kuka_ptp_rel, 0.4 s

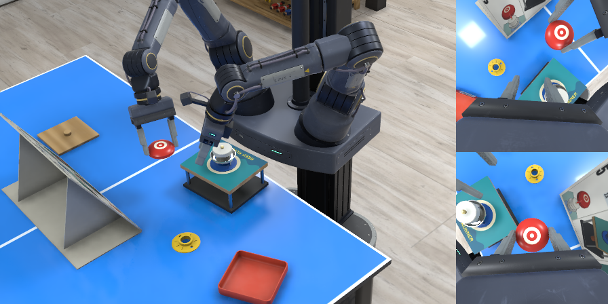R joints -23 30 -8 86 3 53 131, 532 -44 202, 19 36 -91, 89 -46 0, 68. L joints 17 29 46 89 -30 61 158, 515 90 230, 21 -33 -92, -83 -56 1, 52. Torso joints 430. Camera 1519 1128 1313, -58 -55 -60, -65 76 -7

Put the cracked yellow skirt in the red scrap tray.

R: PTP_REL {A1 -9.97, A2 -3.02, A3 1.64, A4 2.13, A5 -2.15, A6 2.73, A7 7.87}
R: GRIP(59.0)
L: PTP_REL {A1 -0.63, A2 13.69, A3 -2.84, A4 -14.73, A5 -4.92, A6 0.85, A7 -6.49}
